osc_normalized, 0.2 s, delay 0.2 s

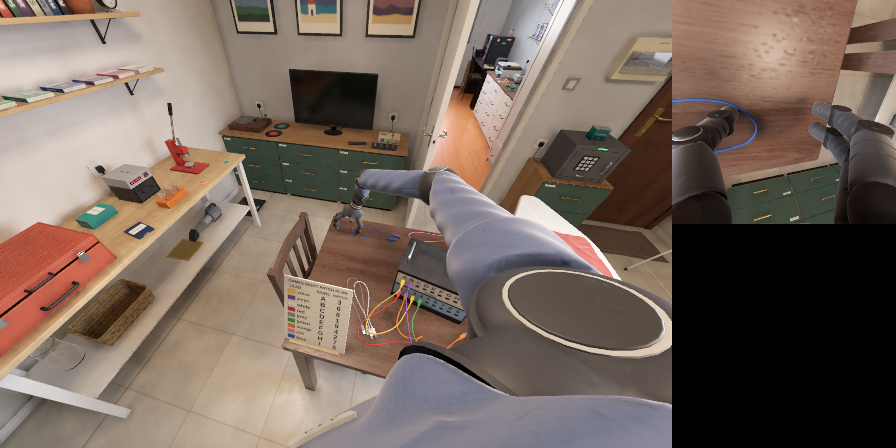R 902 -612 792, 21 18 -96, 70 66 27, 98, tips 0 -74 178, 15 47 178, -15 46 178. Base. Camera 127 -54 1733, 61 -39 -69, -54 -84 0

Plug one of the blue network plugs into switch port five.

[-0.069, 0.111, 0.000, 0.000, 0.000, 0.000, -0.51, 0.000, -0.022, -0.010, 0.000, 0.000, 0.000, 0.000, 0.000, 0.000, 0.000, 0.000, 0.000]
